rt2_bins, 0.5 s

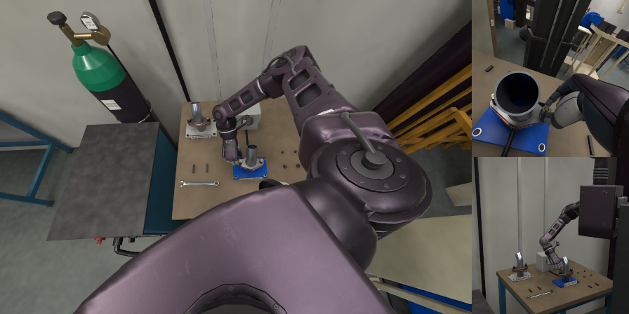R 321 -191 98, -23 -26 -94, -75 66 0, 5, tips 14 27 104, 13 52 105, 5 37 63, -8 34 56, -18 33 50. Base. Head -32 66. Camera 102 -34 734, 34 -22 -91, -53 -85 0

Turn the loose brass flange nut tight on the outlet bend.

0 134 122 128 128 128 128 241 128 128 128 128 128 128 128 128 128 128 128 128 128 128 128 128 128 128 128 128
